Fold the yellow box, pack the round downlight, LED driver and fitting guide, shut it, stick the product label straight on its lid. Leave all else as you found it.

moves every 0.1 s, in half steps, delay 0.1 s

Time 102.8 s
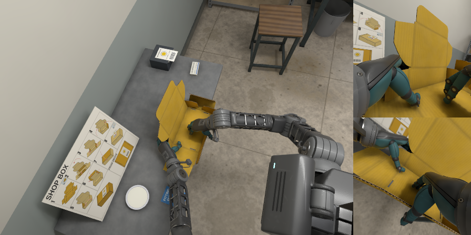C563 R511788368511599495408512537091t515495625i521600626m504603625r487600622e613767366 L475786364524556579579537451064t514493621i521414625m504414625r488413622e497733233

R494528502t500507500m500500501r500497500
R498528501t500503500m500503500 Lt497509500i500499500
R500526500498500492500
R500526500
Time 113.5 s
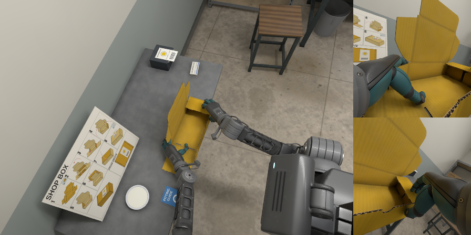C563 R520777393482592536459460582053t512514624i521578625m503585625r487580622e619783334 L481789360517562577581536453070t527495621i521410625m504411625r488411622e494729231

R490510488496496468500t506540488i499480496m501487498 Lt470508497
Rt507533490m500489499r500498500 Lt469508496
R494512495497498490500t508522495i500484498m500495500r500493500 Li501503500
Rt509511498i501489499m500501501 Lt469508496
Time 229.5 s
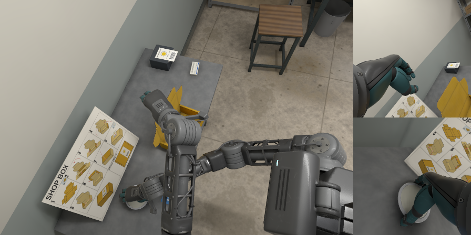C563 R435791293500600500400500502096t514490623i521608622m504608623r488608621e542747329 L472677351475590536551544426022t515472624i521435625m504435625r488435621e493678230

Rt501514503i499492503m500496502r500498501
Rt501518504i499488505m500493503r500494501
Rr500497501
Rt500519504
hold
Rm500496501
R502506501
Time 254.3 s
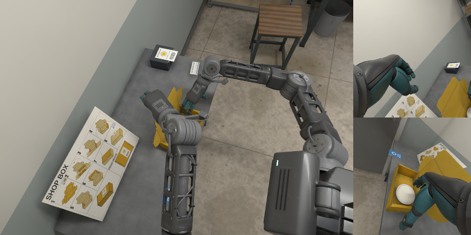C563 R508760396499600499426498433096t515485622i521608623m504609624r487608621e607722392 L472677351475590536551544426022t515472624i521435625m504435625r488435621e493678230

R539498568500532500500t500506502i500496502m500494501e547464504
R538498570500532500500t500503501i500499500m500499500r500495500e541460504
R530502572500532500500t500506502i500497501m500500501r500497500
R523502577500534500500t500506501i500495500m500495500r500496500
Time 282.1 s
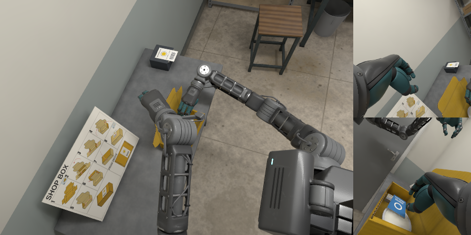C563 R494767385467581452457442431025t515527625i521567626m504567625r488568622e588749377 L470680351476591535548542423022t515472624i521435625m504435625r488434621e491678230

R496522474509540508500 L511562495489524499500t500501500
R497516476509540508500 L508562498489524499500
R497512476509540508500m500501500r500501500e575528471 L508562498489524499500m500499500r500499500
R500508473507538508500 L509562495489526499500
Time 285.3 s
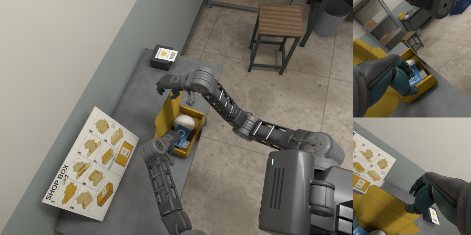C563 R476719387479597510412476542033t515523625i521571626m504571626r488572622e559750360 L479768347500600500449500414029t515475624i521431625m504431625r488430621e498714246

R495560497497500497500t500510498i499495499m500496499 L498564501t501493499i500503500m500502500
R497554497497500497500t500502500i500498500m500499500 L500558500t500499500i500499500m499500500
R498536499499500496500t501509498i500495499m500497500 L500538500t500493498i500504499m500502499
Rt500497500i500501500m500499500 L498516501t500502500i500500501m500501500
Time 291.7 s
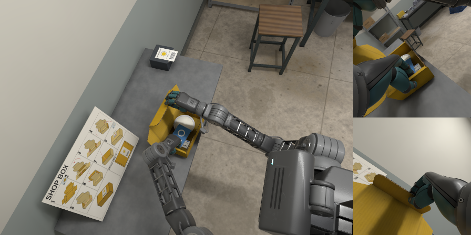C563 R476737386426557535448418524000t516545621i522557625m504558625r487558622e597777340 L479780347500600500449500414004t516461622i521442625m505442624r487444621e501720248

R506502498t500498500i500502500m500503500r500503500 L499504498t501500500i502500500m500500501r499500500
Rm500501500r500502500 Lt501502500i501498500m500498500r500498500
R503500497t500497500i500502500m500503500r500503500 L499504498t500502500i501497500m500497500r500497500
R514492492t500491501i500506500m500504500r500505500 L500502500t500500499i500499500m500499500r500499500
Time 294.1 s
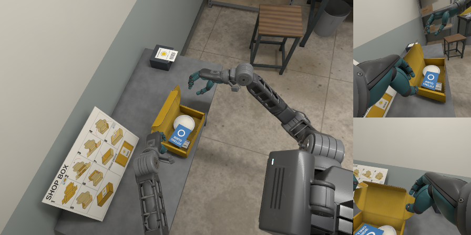C563 R506734402439576477425455549028t515525624i521569625m504569625r487569622e616762366 L469746342524595519524513404028t515474624i521432625m504431625r487431621e485706222

R504508532477492492500 L477482507504464486500e496476495
R494510535479492492500 L478484509506464486500e498478492
R483514534479490492500 L478488509506464486500e498480494
R475514535479490492500 L478490509506464486500
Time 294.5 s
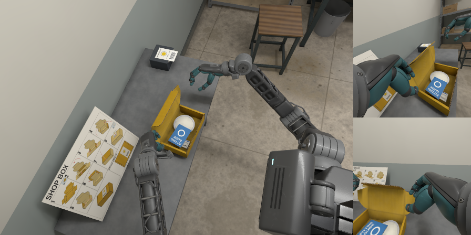C563 R507736407445575462420467550029t515525624i521569625m504569625r487570622e614758371 L465742344527592529549513414029t515475624i521432625m504431625r487431621e484702220

R469518536477492492500 L476492511506464486500
R468516539479492492500 L476492511508462485500
R467518537479492492500 L478496511508462485500
R467516537479492492500 L478500509509464487500i500499500r500499500
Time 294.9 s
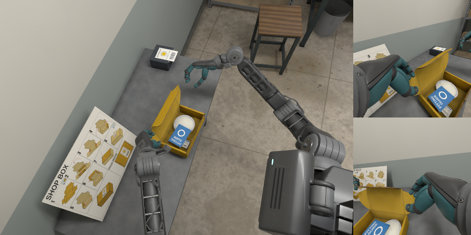C563 R501739414452571448415479549029t515525624i521569625m504569625r487570622e606752377 L460740346527587540570510429029t515475624i521432625m504431625r487431621e484699220

R467518537479492494500 L476500511509464487500
R467518537479492494500 L476502511508464485500
R467518535479492492500 L476504511508464485500e505498515
R463518522481492491500 L476506509511464486500e504500513
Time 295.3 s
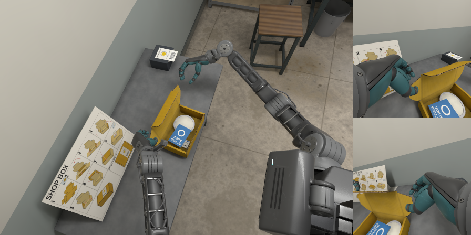C563 R495742421459564435412491546029t515525624i521569625m504569625r487570622e595745382 L456740349524582551586506450029t515475624i521431625m504431625r487430621e484698222

R459518502486494494500 L476506509511464486500e505504515
R464518490491496497500 L481506508507470489500e505504517
R481510491 L490504503
hold
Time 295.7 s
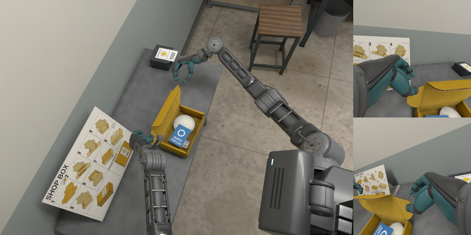C563 R488745423465558426409499542029t515525624i521569625m504569625r487570622e584739383 L451741351518577561596501471029t515475624i521431625m504431625r487430621e485699225

L500500500500500500500
hold
L500500500
hold
L501500502
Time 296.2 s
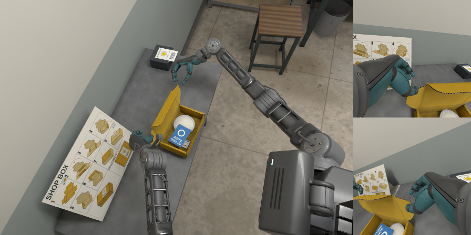C563 R487746422465557426410500543029t515525624i521569625m504569625r487570622e583740383 L450741351517577562596500473029t515475624i521431625m504431625r487430621e485699225

hold
L501500502
hold
hold
R493512485t500503500i500498500m500499500r500498500 L506520500t500499500r500502500
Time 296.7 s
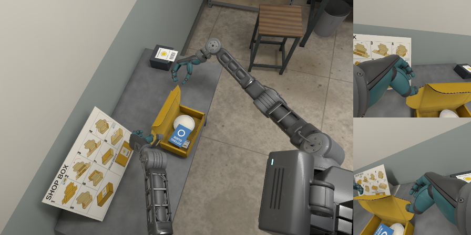C563 R487746422465557426410500543029t515525624i521569625m504569625r487570622e583740383 L451741352517577562596500473029t515475624i521431625m504431625r487430621e486699226

R485524471t501509498i500495499m500498499r500496500 L511540501t501493499i500503500m500502500r500504500
R482534460t500503500i500498500m500499500 L515554500t500497500m500503500
R483532463500502500500t501509498i500495499m500497500 L515550500t500501500i500501500m499500500
R489520478t500499500i500499500m500500501 L509532502t500496500i500502500m500502500
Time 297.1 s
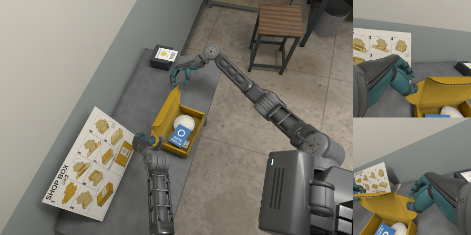C563 R485750417465557426410500543021t515530624i521565625m504567625r487566622e584743381 L453749351517577562596500473023t515471624i521433625m504433625r487434621e486702226

Rt501508498i500495499m500497499 Lt500500501
Rt499495501i500502500m500499500 Lt501495499i500503499
R500500500t499498501i500500501m500496500r500497500 L500500500t500499500i500503500m500503500r500503500
Rt499499500i500500501m500499500 Lt500498500i500501500m500501500
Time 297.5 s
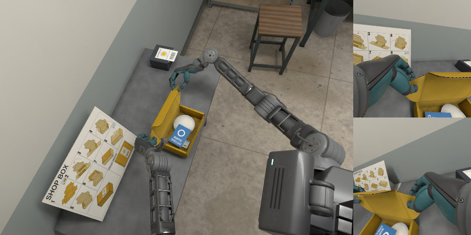C563 R484752415464558426410500543016t516533623i521563624m504565625r487566622e585746379 L453751352517577562596500473019t515469624i521436624m504435625r487434621e486704226

Rt500500501m500498501 Lt500492498i500503499m500502499
Rt501506499i500497499m500499500 Lt499500500i500499500m500501500
Rt500499501i501500500 Lt500494498i500503499m500503499r500503500
Ri500501500 Lt501489497i500507499m500505499r500504500
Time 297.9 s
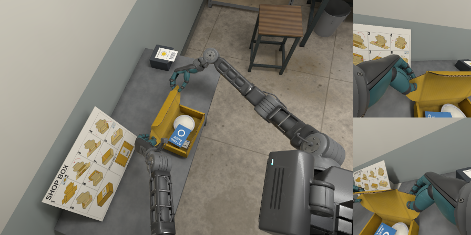C563 R484752415464558426410500543013t515534624i521561625m504563625r487563622e585746379 L454751352517577562596500473014t515466623i521437624m504437625r487437621e486705226

Lt502485495i500509498m500505498r500499500
Li500507498m500504499r500503500
Rt500501500i500499500r500498500 Lt499510503i500494502m500497502
Rt500505499i500497500m500499500 Lt499504502i500499501m500498501
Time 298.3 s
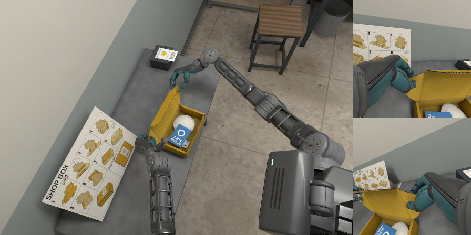C563 R484752415464558426410500543016t515531624i521563625m504563625r487563622e585746379 L454752352517577562596500473000t516457621i521442623m504442623r487440621e486705226

Rt500502500m500497500 Lt500496499i500503499m500501500
Rt501507498i500497499m500498499 Lt502485495i500509497m500505498r500498500
Rt500499500i499500500m500501500 Lr500502500
Rt501506499i500496499m500499500 Lt501490496
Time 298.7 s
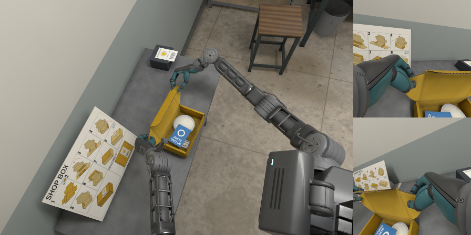C563 R484752415464558426410500543009t515536623i521560625m504560625r487561622e585746379 L454751352517577562596500473000t516457622i521443624m504443623r487441621e486705226

Rt501508497i500494498m500497499r500497500 Li499507498m500502500r500503500
Rt501514495i500491497m500495498
Rt501513495i500492497m500496498r500495500 Lt501490496i499508497m500503499r500501500
Ri499492497 Lm500503499r500502500
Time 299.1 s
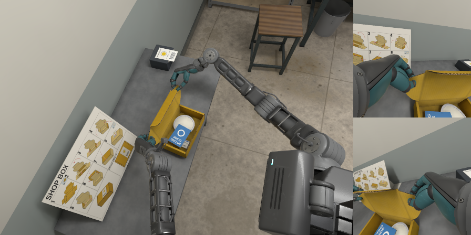C563 R484752415464558426410500543000t516542622i521557624m504557623r487558622e585746379 L454751352517577562596500473000t516457622i520443624m504444624r487444622e486705226

Ri499491497 Lt501489496i500508497
Rm500499500
R500500500500502500500i500490497m500498500r500499500 L500500500502498499500
R505500496498516501500 L506500498506488498500m500503499r501503499
R511500495496530501500t501511496i500489496r500498500 L511500495510478497500e498504494
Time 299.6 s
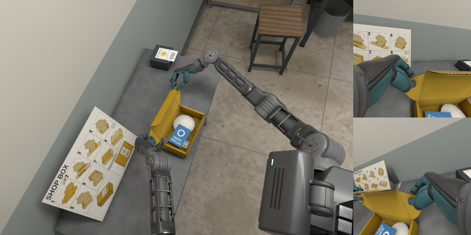C563 R484752415464558426410500544000t516543622i520557624m504556623r487555622e585746379 L453751352517576562596500474000t516457622i521444624m504444624r487445622e486705226

R516500491497540503500m500498500 L515500493512472498500e499506496
R515500489497542503500 L515502495514470498500
R513500488497542503500t501512495m501497499r501496498 L514502498514468498500t501487495
R514498485497540503500 L518502497515468500500
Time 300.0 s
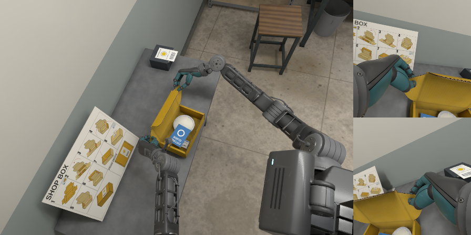C563 R486752414447556436423500564000t516543622i521556625m504556624r487555623e596754375 L455751351506571570600501490000t516458622i521444624m504445624r488446622e485706225

R514500483495540506500 L521502500515470500500
R513500479495540506500 L523502501517470501500i500508498
R510500476495542506500 L524502503517470501500m501504499
R509498474495542506500 L527502506517470501500
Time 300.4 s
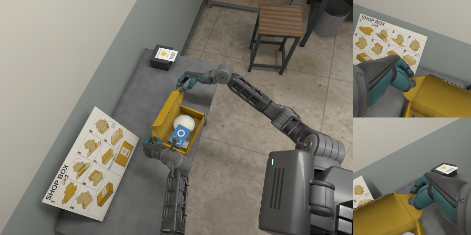C563 R488751412430553453444499583000t515543622i521556624m505556624r487555622e606761369 L458751351491564577599501512000t515457622i521444624m504444624r488445622e487711227

R508500470496540507500t502511496m500496498e496548432 L528502510518472503500i499510496m500505498e524544532
R505500467496540507500 L529502514516472506500e532558536
R502502464496540507500 L532504515516472506500e537560541
R502504464497540509500 L534506517516472506500e539546547
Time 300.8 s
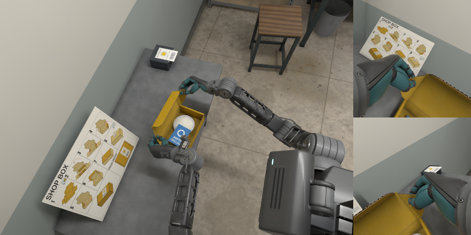C563 R490751408417549474470499595000t515543622i521556625m505556623r487554622e607770356 L462750352473554580595501532000t515457622i520443625m504445624r488446621e491719232

R508508458497540511500t503512495i499489496r500499500 L540510515519474507500e542546544
R513510454498536513500e486536398 L543514512517478507500e543548537
R510510465498524509500e497520434 L534512509512488505500e532536524
hold
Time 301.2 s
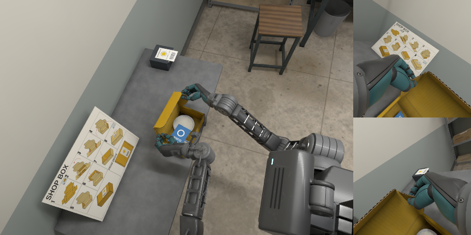C563 R492751402409542498497499600000t516542622i521557625m505555623r488553621e603778337 L468751353456543579587500549000t516458623i520443625m504445624r488448621e498729239

Rr500498499
hold
hold
R496504495
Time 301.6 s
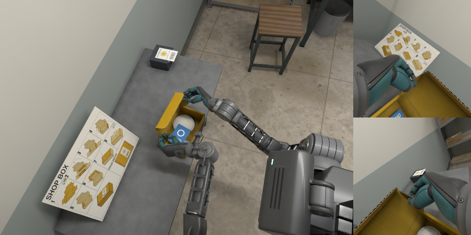C563 R493751401408540502502499600000t517542623i521557625m505555623r487552621e603779334 L469751353453540578586500552000t516458623i520442625m504444624r488448621e500731240

hold
R496504495 L509506508
R507508489499500502500e519500501 L519510507502504501500e508518498
R518514484500500506500e541500496 L528518504507506504500e514536492
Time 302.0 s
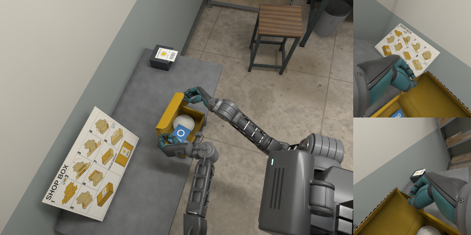C563 R493752400408540502502499600000t517542623i521557625m505555623r487552621e604779334 L469751353453540578586500552000t516458623i520442625m504444624r488448621e500731240

R525520480498500509500e550500487 L537524499509508503500t499486494i500512495r500501500e515540487
R527524479499500511500e554498484 L539528497509506503500e515540487
R525526480499498511500e557498487 L535530498510504505500e519544488
R524530482500498513500e553498482 L533532498510504505500e521544487
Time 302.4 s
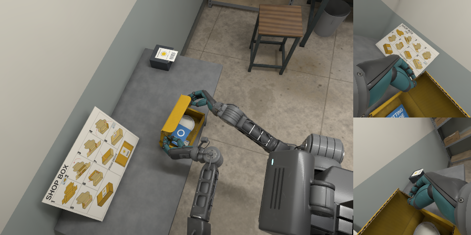C563 R498754397406533504504499600000t516542623i521557625m505556624r487552621e612779332 L474754351452533581586500551001t516458623i521442624m504443625r488447622e502737238

R523532485500498513500e548496479 L533536498510506505500e523544487
R522536483500498513500e547492482 L530538497512506505500e525544486
R521538485500496513500e546492486 L529540498512506505500e526540488
R519538488500496513500e539492484 L527540498510504505500e531544486
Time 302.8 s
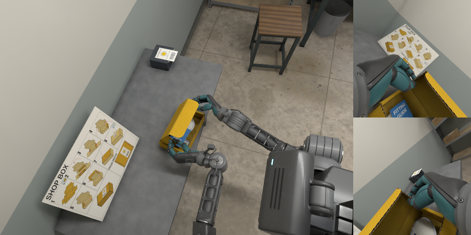C563 R503759395403524504504499600000t516541623i521557625m505556624r487552621e623778328 L479758349451522584586500551002t515459623i521443624m504442625r488446622e506746235

R518540490498498513500e528496475 L523540499509504503500i499511497m501508497r500504498e543556485
R516540491497498511500 L520540498509504503500e557564481
R510530493498498507500 L515530500507506502500e543546485
R503518497 L509518503t504484494i499509497
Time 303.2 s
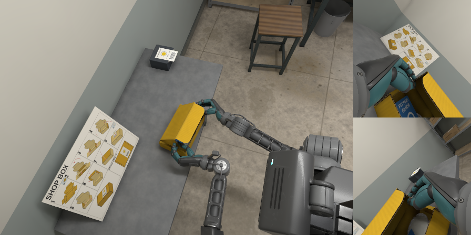C563 R507765393401514503503500600000t516541623i521556625m505556624r487553622e629778323 L483764347450514585586501551003t513461623i521444625m504442625r487446622e514756232

L504508505499504498500
hold
L506506505
Rt501513495i499491496 L506506505497500497500
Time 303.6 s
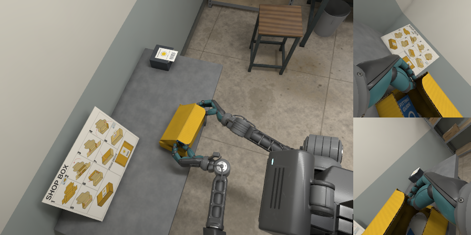C563 R507765393401513503503499600000t516540623i521556625m505556624r487553622e629777321 L483765347450512586586500551003t513461623i521444624m504442625r487446622e517759231

Rt501512496i499491497r501498499 L506504506494488495500t505485495i499507497m500506497r501503499
Rt501510496i499492497 L506504506492478494500t505486495e523492543
R499506498499500498500t501509497i500493498m500497499r501499500 L507502508491472492500t504487496i499506498e523482554
Rt501505498i500496498m500498499r500499500 L504502507494478494500e516478547
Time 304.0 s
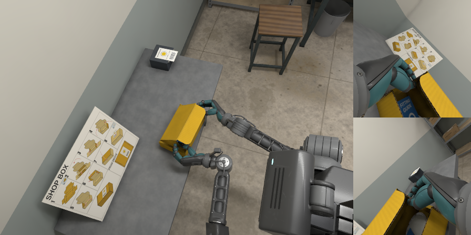C563 R507765393401513503503499600001t516540623i521556625m505556624r488553622e629777321 L483765348441515579580500560001t515460623i521444624m504444625r488446622e520758236

R501504496t500501500i500499500m500500499r500499500 L501502504496488495500t503489496
R503504495499500498500t500498500i500502500m500502500r499501500
R503506497t500496500i500504500m500504500r500504500
R510504497t500499499i500501499m500502500r500501499
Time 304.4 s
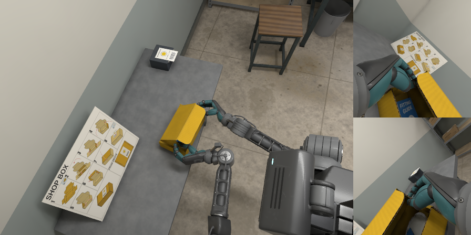C563 R508765393401514504504499600004t516539623i521558625m504557624r487555622e629777320 L483765348435518574575500566000t515459623i521444624m504445624r488446622e522756241

R523500499t500497500i500502500m500503500r500503499 L501502502
R537496499t499492501i500507501m500506501r500509499
R544496499t499491501m500507501r500510500
R533484513494502495500t499488501i500509500m500509501r500511500
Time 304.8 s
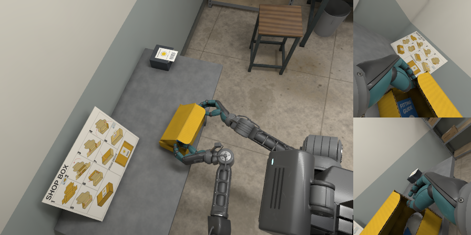C563 R513765393401514504504500600015t516533624i521563625m504563624r487561621e633776319 L483765348435518574575500566000t516459623i521444625m504445624r488446622e522756241

R511460543485504484500m500507501r500508501
R479438569478502475500t500491501i500508500m500508501r500509500
R450432582475494472500t500494500m500506500e464460686 Lm500503499
R429442576474486475500t500491500i500508500m500508500r500508500e445442686
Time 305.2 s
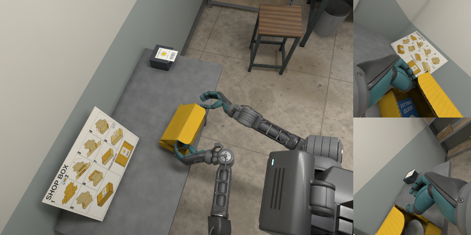C563 R513757401403525503505510599036t515522625i521572625m504572625r487573622e636773333 L484765348435519574575500566000t516459623i521444625m504445624r488447621e522756242

R415452565475480478500r500506500e433430666
R412466556476474482500t500492500i500508500m500508500r500508500e428426637
R413478545477470486500t500493500i500507500m500507500r500507500e431426611
R419486535478468490500t500492500i500508500m500508500r500508500
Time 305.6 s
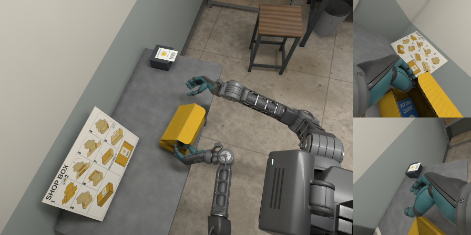C563 R496749413409538483493527596053t515513625i521581625m504581625r487582621e624760366 L483765348435519574575500566000t516459623i521444625m504445624r488447621e522756241

R425496527479466492500t500493500i500507500m500507500r500507500
R432504518481464493500
R441510512482464495500
R451518502482464497500
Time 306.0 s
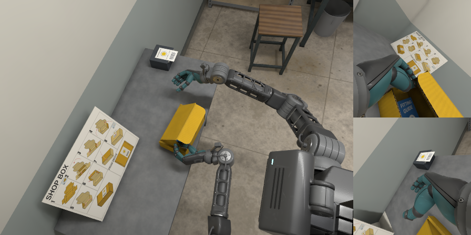C563 R483748417418538457473541587068t515505625i521589625m504589625r487589621e610748380 L483765348435519574575500566000t516459623i521444625m504445624r488447621e522756241

R461524495484464496500
R473528487485462498500
R485532484485462498500
R499536477485462498500
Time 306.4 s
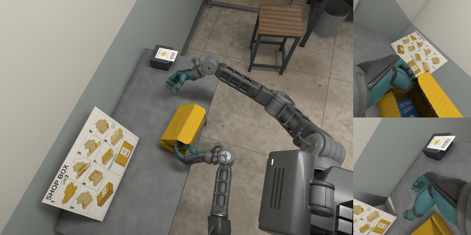C563 R476753415433533434454551572069t515505625i521589625m504589625r487590621e597745382 L483765348435519574575500566000t516459623i521444625m504445624r488447621e522756242

R514540471487462500500 Lt500489496r500501500
R529546464487462500500
R545554457487462500500
R547548461489468499500
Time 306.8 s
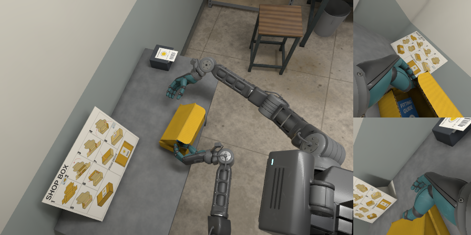C563 R481761409453526416437557553069t515505625i521589625m504589625r487590621e590746380 L483765348435519574575500566000t516459623i521444625m504445624r488447622e522756241

R531528478494482500500
hold
L499500502500500500500
hold
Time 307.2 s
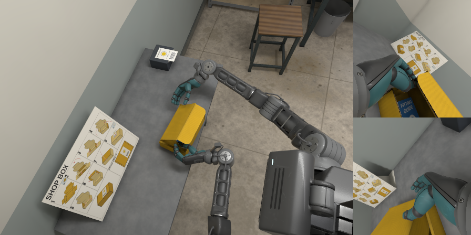C563 R486765404463522410432559543069t515505625i521589625m504589625r487590621e591747379 L484765348435519574575500566000t516459623i521444625m504445624r488447622e522756241

R499502498t500501500i500499500r500499500
R492506486t500505500i499497500m500498500
R485512471501500502500t500503500m500497500r500497500 Lt500491496i500505498m500502499r500502499
R487514464504500507500t500504500m500498500 Lt500497499i500502500m500501500r500501500
R494514466508500512500t500499500i500499500m500498500 Lt500501500i500499500m500499500r500499500
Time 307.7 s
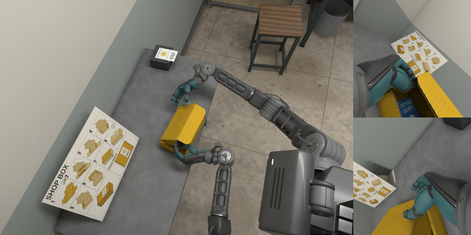C563 R485766402463523410432559543064t515508625i521587625m504588625r487588621e591749378 L483765348435519574575500566000t516459623i521444624m504445624r488447622e522756242

R500508479507500510500t500499500 Lt500502500i500497500m500497500r500497500
R500504494t500499500 Lt500499500i500499500m500499500r500499500
R500502500 Lt500502500i500498500m500498500r500497500
L500498500t500506500i500495500m500495500r500494500
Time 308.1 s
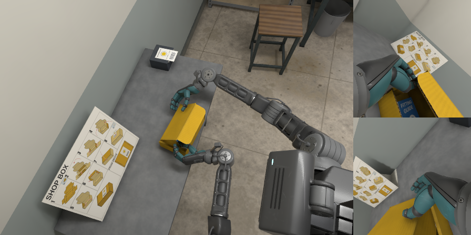C563 R484768397461524411428553545062t517509625i521586625m504586625r487587621e594752376 L483766348435519574575500566004t516461623i521442625m504443624r487445622e522756242

Rt497499500 L509496489t499508500i500492500m500492500r500487500
L520494475t499507501m500494501r500491500
Rt496499499 L528494467t499506501m500495501r500494500
L532494467498502501500m500498501r500499500
